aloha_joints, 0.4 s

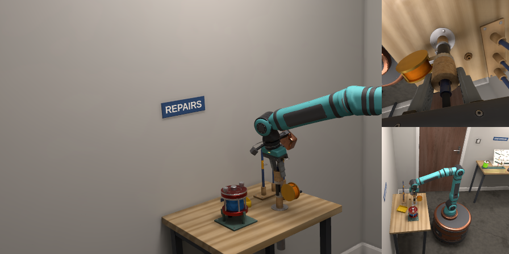R joints -20 -5 112 -13 77 111, 567 133 155, 1 -22 -97, 100 5 -1, 38. Base. Camera -818 1087 722, 91 -37 -20, -39 -92 -8
[-0.347, -0.079, 1.955, -0.219, 1.341, 1.929, 0.34, 0.000, 0.000, 0.000]

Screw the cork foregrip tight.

[-0.289, -0.027, 1.902, -0.068, 1.480, 2.857, 0.31, 0.000, 0.000, 0.000]
